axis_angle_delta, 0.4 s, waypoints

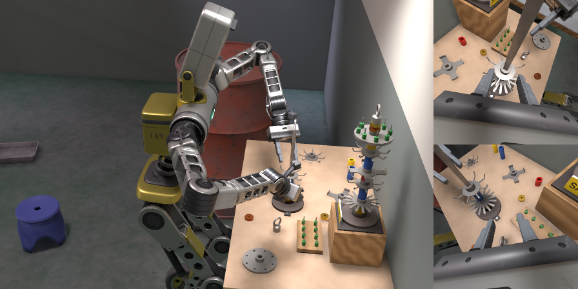R 406 -158 157, 36 63 -69, 87 -50 -1, 45. L 385 36 178, 25 -69 -68, -94 -34 0, 46. Base. Camera 339 -1601 1205, -11 85 -52, 99 14 1

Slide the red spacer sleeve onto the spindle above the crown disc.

right position: 0.0 0.0 0.0
left position: 3.5 2.1 1.1; rotation: 0.16 0.10 0.98 2.6
base: 0.0 0.0 0.0
